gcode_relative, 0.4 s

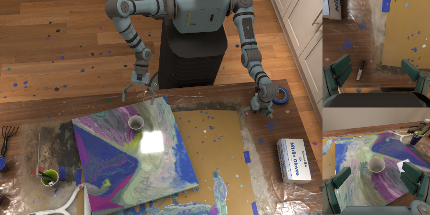R 466 -361 204, 79 -19 -58, -23 -97 0, 120. L 552 212 137, 0 0 -100, 0 -100 0, 120. Camera 1212 -419 1557, -46 11 -88, 13 99 5

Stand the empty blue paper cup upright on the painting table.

T1 G91 G1 X-0.4 Y0.2 Z-33.0 A0.0 B0.0 C0.0 S120.0
T2 G91 G1 X0.2 Y-0.1 Z-32.6
